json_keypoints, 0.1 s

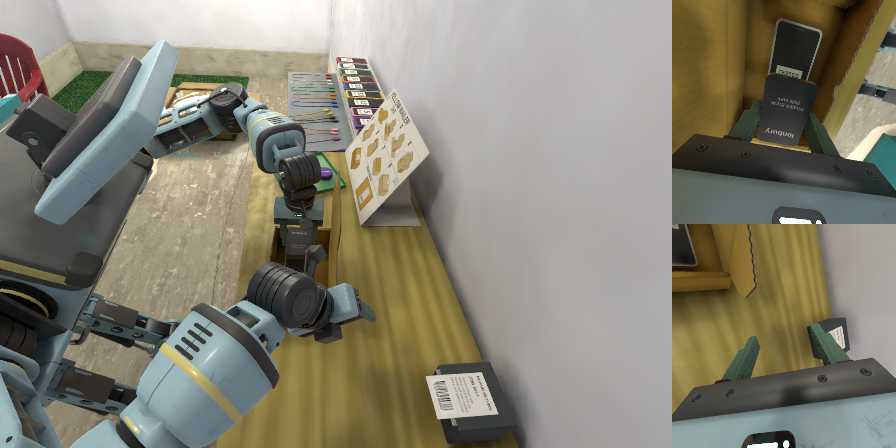R 631 -215 1031, 54 26 -80, 84 -4 55, 72. L 546 65 952, -1 0 -100, -100 8 1, 59. Base. Camera 533 -545 1582, 12 72 -68, 99 -10 7
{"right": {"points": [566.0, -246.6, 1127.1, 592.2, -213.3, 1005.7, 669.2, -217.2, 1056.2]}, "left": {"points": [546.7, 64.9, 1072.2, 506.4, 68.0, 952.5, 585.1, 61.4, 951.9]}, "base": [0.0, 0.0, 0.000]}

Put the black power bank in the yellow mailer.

{"right": {"points": [566.1, -246.7, 1127.1, 592.2, -213.4, 1005.8, 669.2, -217.2, 1056.3]}, "left": {"points": [546.1, 65.6, 1057.2, 508.7, 68.5, 937.5, 581.5, 62.4, 936.9]}, "base": [0.0, -0.1, 0.000]}
